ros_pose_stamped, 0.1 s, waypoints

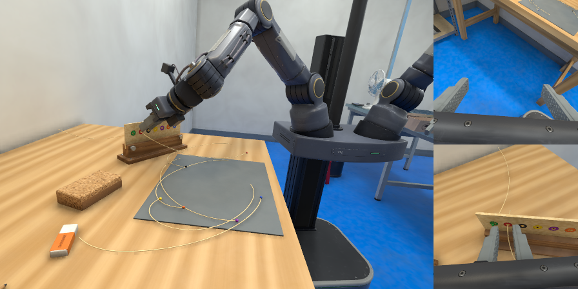R 283 -745 901, -42 -66 -63, -83 56 -4, 20. L 408 76 937, 32 -73 -60, -88 -46 10, 110. Camera 963 -636 1077, -94 12 -31, 11 99 7
right_pose: {position: {x: 0.2832, y: -0.7447, z: 0.9013}, orientation: {x: 0.415, y: -0.801, z: 0.216, w: 0.374}}
right_gripper: {position: 0.0200}
left_pose: {position: {x: 0.4079, y: 0.0763, z: 0.9373}, orientation: {x: 0.777, y: -0.446, z: 0.356, w: 0.267}}
left_gripper: {position: 0.1100}

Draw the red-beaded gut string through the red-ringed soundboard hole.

right_pose: {position: {x: 0.2818, y: -0.7455, z: 0.9211}, orientation: {x: 0.407, y: -0.838, z: 0.203, w: 0.300}}
left_pose: {position: {x: 0.4078, y: 0.0764, z: 0.9375}, orientation: {x: 0.776, y: -0.446, z: 0.357, w: 0.267}}
